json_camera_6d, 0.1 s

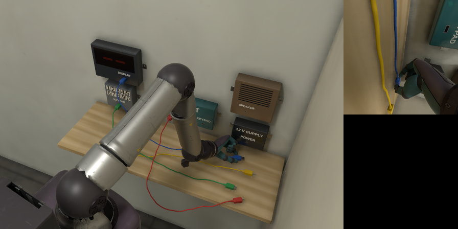R 247 163 1272, 81 51 30, 15 -66 73, 13, tips 15 27 124, 16 67 125, 6 43 74, -10 40 66, -21 39 59. Base. Camera 990, 1 -74 -67
{"arm": {"position": [0.247, 0.163, 1.272], "rotation": [-0.573, 0.544, 0.613, 0.152, -0.664, 0.732], "gripper": 0.013, "thumb": [0.015, 0.027, 0.124], "index": [0.016, 0.067, 0.125], "middle": [0.006, 0.043, 0.074], "ring": [-0.010, 0.040, 0.066], "little": [-0.021, 0.039, 0.059]}, "base": [0.000, 0.000, 0.000]}

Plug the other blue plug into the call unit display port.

{"arm": {"position": [0.248, 0.164, 1.273], "rotation": [-0.573, 0.544, 0.613, 0.151, -0.665, 0.731], "gripper": 0.005, "thumb": [0.016, 0.030, 0.124], "index": [0.016, 0.063, 0.124], "middle": [0.006, 0.044, 0.073], "ring": [-0.010, 0.040, 0.064], "little": [-0.021, 0.039, 0.058]}, "base": [0.000, 0.000, 0.000]}
